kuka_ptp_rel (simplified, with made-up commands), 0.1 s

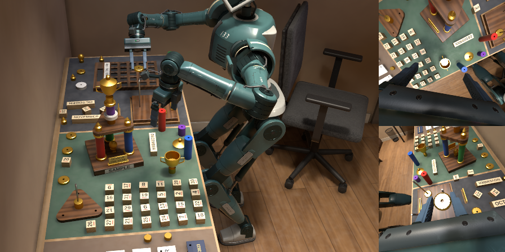R joints 63 38 -53 104 -82 75 -33, 456 -43 206, 0 71 -71, 100 0 0, 40. L joints 136 80 -116 106 -76 99 -14, 393 407 276, 11 -9 -99, -65 -76 0, 110. Torso joints 332. Base. Camera 525 1690 1202, -14 -79 -60, -99 14 4

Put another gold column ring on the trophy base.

R: PTP_REL {A1 0.19, A2 -1.13, A3 -0.60, A4 -0.19, A5 -0.85, A6 -0.43, A7 0.81}
R: GRIP(30.5)
